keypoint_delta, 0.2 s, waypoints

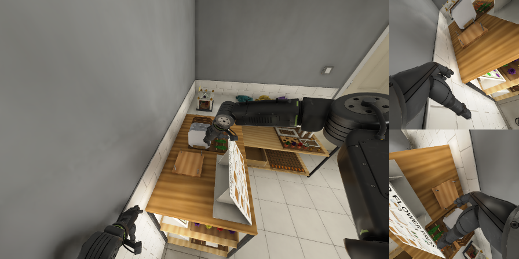R 111 435 449, 46 79 40, -88 48 6, 81, tips 13 -11 103, 20 89 104, 5 90 105, -9 34 56, -18 33 50. L -225 612 156, 0 100 0, 6 0 -100, 81, tips 13 10 103, 18 -89 104, 3 -90 105, -11 -90 102, -24 -88 86. Base. Head -4 39. Camera 1594, 0 63 77, 100 0 0

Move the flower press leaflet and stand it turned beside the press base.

R501493505517496459524506476t500500500i500500500r500500500l500500500 L500500500
